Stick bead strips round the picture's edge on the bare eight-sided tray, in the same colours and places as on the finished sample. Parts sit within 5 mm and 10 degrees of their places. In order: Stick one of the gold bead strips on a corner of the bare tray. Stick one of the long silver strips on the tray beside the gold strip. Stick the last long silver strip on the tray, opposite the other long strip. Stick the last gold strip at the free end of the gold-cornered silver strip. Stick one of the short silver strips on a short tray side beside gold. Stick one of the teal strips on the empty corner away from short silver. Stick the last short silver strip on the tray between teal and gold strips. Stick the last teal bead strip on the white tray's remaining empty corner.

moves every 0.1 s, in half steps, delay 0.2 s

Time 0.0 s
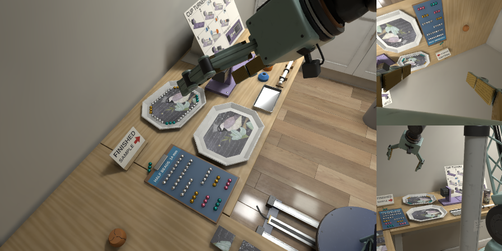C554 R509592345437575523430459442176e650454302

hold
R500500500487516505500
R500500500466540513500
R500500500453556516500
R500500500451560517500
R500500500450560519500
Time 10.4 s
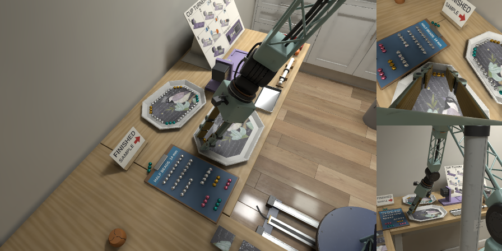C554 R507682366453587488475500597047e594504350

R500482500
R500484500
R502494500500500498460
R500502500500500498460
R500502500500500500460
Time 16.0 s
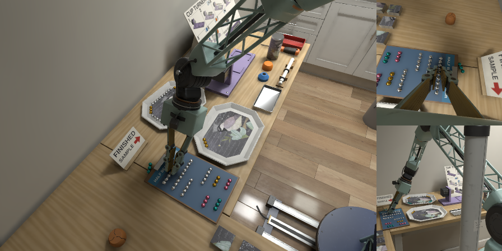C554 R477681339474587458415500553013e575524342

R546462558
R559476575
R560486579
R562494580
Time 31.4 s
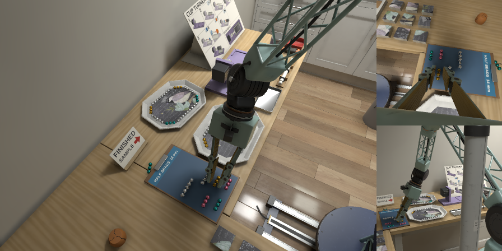C554 R515680326476588459414500552026e589503337

hold
R500500500500500500481
hold
hold
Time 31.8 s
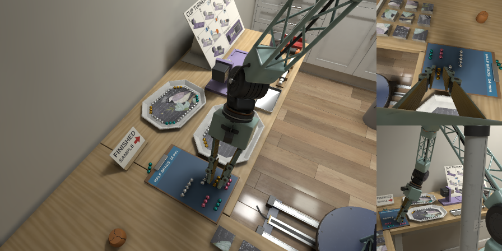C554 R515681326476588459414500552026e588504337

R500500500
hold
hold
R500476500
R501454506500504500500
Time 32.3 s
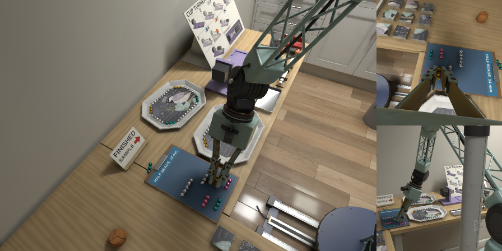C554 R515681326476588459414500552013e588504337

R511450542502516500500
R516466582500528500500
R521478603498532500500
R520486607500532500500
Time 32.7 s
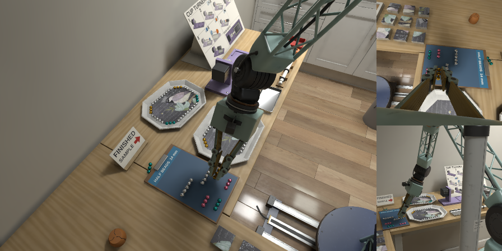C554 R516673332472588463419499559013e594498337

R520492607502530500500
R522494608502530499500
R522498608502530499500
R522502608504528499500
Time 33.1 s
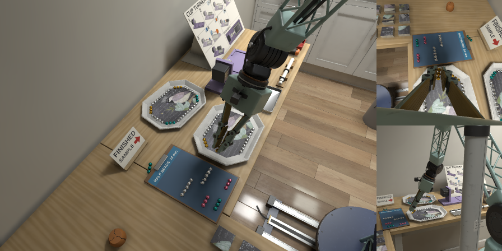C554 R521670355463588469435500576013e603495348

R522506608504528501500
R520510607502530500500
R520512607502530499500
R519516605502528499500
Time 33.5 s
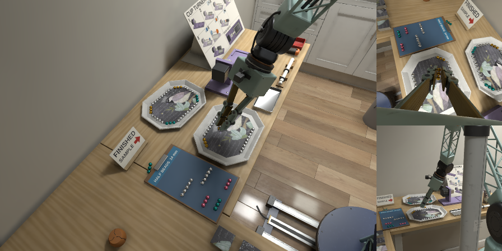C554 R525671379458588477453500588013e609495359

R516518590502526499500
R512520571504522501500
R508514545504516499500
R505508524
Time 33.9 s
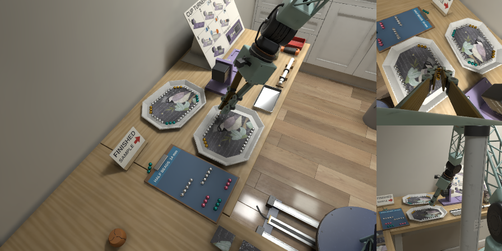C554 R529674400455588485471501596013e614499369

R501504506502504499500
hold
hold
R500500500
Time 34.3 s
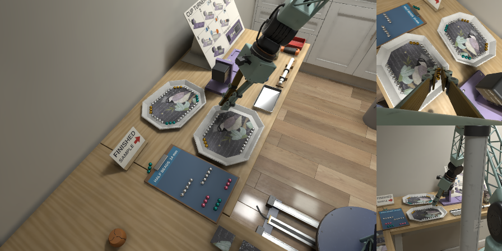C554 R530676405454588489477500597013e614500372

hold
hold
R500516500
R500532500500498500500
R500534500
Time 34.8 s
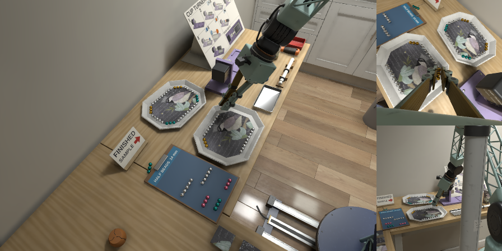C554 R530676405454588489477500597013e614500372

R502522500
R502510500
R500506500500500500510
R500504500500500500504
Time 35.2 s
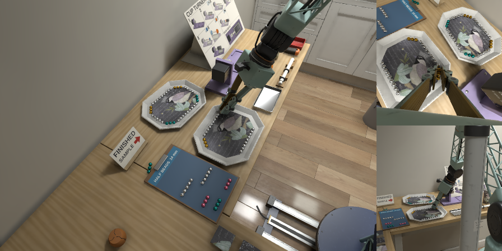C554 R531682405454588489476500597013e612505374

R500502500
hold
hold
hold
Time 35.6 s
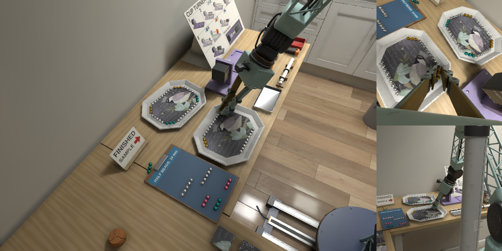C554 R531683405454588489476500597017e612505375

R500488500
R500478500
R498482500
R494494499500500500483
hold
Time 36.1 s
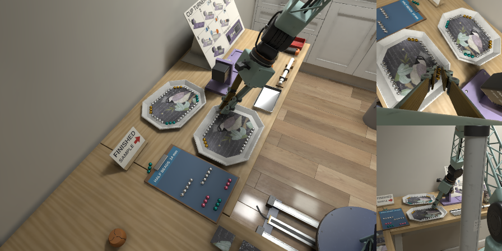C554 R531680405454588489476500597017e612504374

R500502498
R500506500
R500510500
R500510500
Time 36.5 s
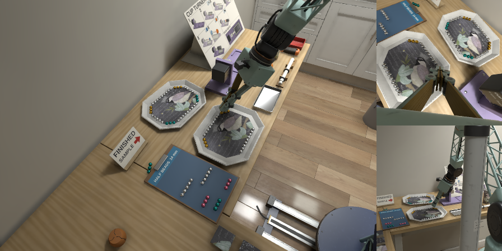C554 R530680404454588489476500597000e612503373

R500508500
R500508500
hold
hold
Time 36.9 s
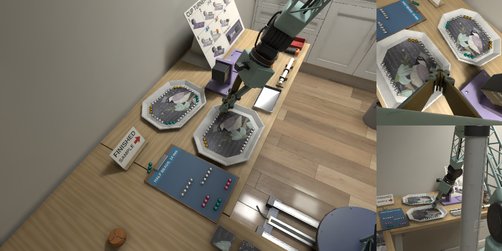C554 R530681404454588489476500597000e612504374

R500482500
R497460493500498500520
R487452460500486500500
R474464424500474500500
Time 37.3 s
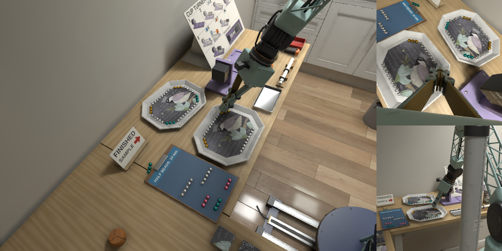C554 R530679404454588489476500597000e612503373

R469476405500470500500
R468482400500470500500
R468490400498470500500
R468494400498470500500
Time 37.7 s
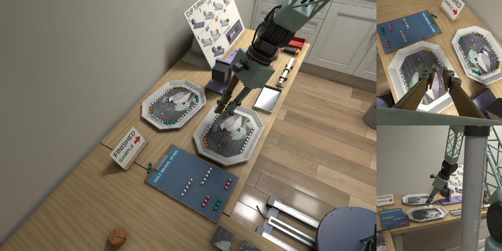C554 R525671388456588482459499591026e612497365

R468496400498470501500
R466500398496472501500
R468504400496472501500
R468506400498470501500
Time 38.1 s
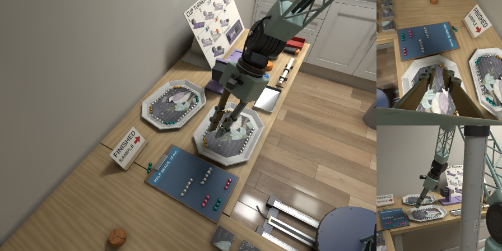C554 R518670366462588473440499580026e605496355

R468510400498470500500
R469514405498470500500
R474516418498472501500
R480516434498478501500
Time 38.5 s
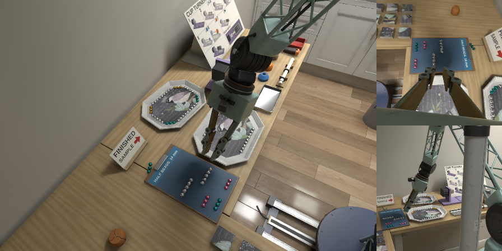C554 R510671344469588465424499565026e597499345

R487512458496486501500
R492508480498492500500
R497504495498496501500
hold
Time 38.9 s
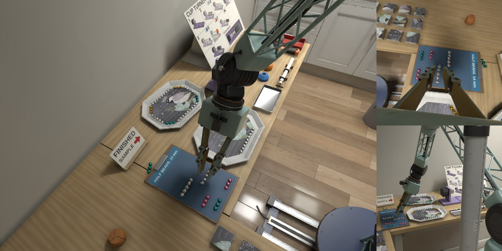C554 R507675332475588460415500553026e590503338

R500500500
hold
hold
hold
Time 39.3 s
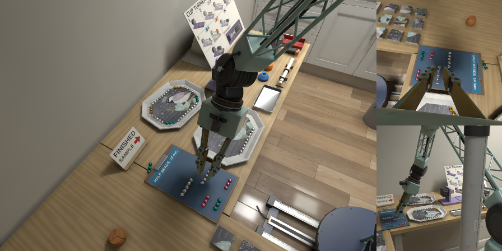C554 R506675331475588459415500552026e589503338

R500514500
R500530500
R500532500
R500522500
R500512500
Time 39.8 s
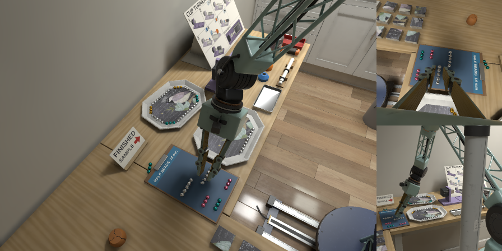C554 R506678331475588459415500552026e588505339

R500508500
hold
hold
hold
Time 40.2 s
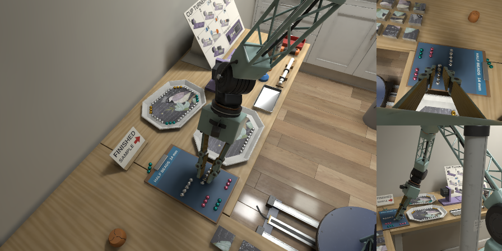C554 R506681331475588459415500552026e586508340

R500500500500500500481
hold
hold
hold
hold
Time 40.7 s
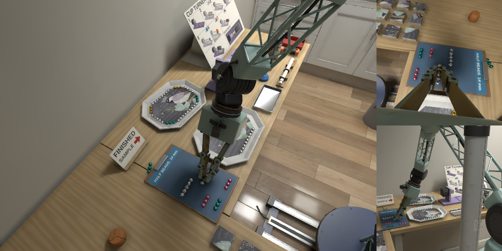C554 R506681331475588459415500552013e586508340

hold
R500476500
R501454502500502500500
R509456514500516498500
R516478528500530498500
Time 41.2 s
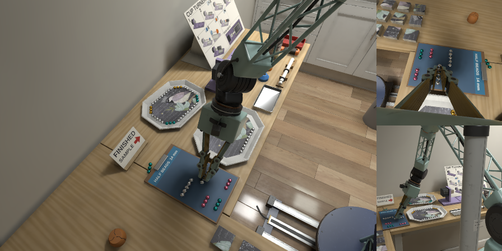C554 R506678331474588459415500553013e587507340

R522486540500536500500
R526486547500538500500
R529488552500538498500
R532492557500538498500
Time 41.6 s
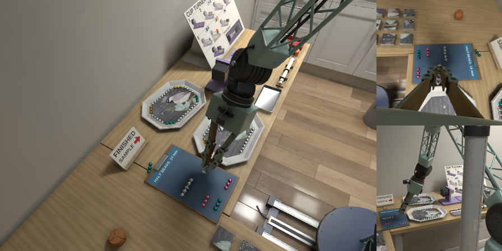C554 R510672338466588466429500570013e594499339

R535492561502538499500
R537494564502538499500
R538496566502538499500
R540498569500538498500
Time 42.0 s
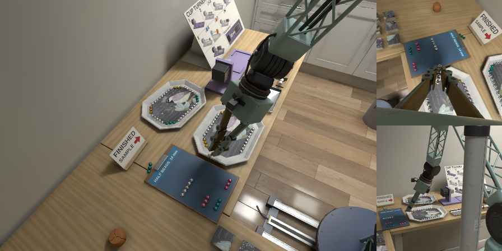C554 R517670351458587477452500588013e602493343

R543498571500538498500
R541502573502538499500
R541502571502538499500
R541504571502538499500
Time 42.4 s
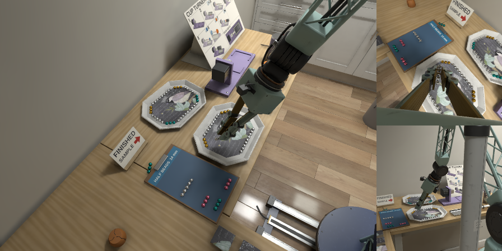C554 R526670366453587489479501598013e608490347

R539506571502538499500
R538508568502538499500
R536508566503540497500
R533508563503540497500
